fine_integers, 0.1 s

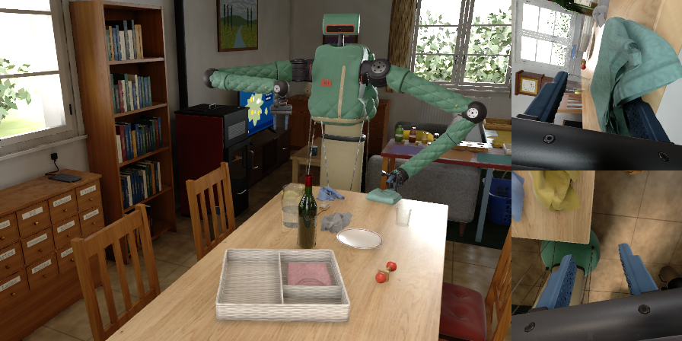R 537 -169 353, 0 0 -100, 35 -94 0, 49. L 368 392 47, 98 -17 -7, -7 1 -100, 64. Base. Camera 2612 704 811, -86 -42 -30, -44 90 0
53688,-16852,35329,-30897,-5586,16,4910,36800,39196,4657,-11740,13915,-12933,6437,0,0,0

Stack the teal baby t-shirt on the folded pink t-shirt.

53694,-16851,35328,-30896,-5586,12,4910,37542,39059,4512,-11743,13918,-12929,6187,-4,0,1
